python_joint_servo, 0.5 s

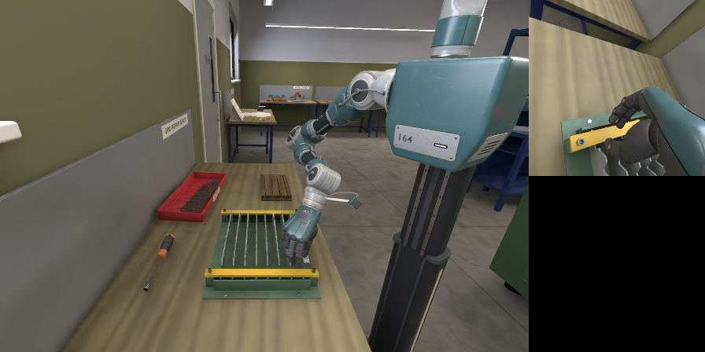R joints 0 56 -51 137 2 -64 52, 310 -113 98, 0 -3 -100, 94 34 -1, 22, tips 15 29 124, 24 65 125, 7 65 125, -10 41 64, -21 40 56. Torso joints 878. Base. Camera 676 290 553, -48 -79 -38, -86 51 2
arm.servo_j([-0.002, 0.982, -0.897, 2.397, 0.041, -1.124, 0.899])
arm.gripper.move(0.022)
arm.move_thumb(0.015, 0.029, 0.124)
arm.move_index(0.024, 0.065, 0.125)
arm.move_middle(0.007, 0.065, 0.125)
arm.move_ring(-0.010, 0.041, 0.064)
arm.move_little(-0.021, 0.040, 0.056)
torso.move(0.878)
base.move(0.000, 0.000, 0.000)

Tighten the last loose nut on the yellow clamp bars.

arm.servo_j([0.492, 1.178, -1.145, 2.125, 1.024, -0.659, -0.177])
arm.move_thumb(0.015, 0.028, 0.125)
arm.move_index(0.023, 0.065, 0.125)
arm.move_ring(-0.010, 0.040, 0.065)
arm.move_little(-0.021, 0.039, 0.060)
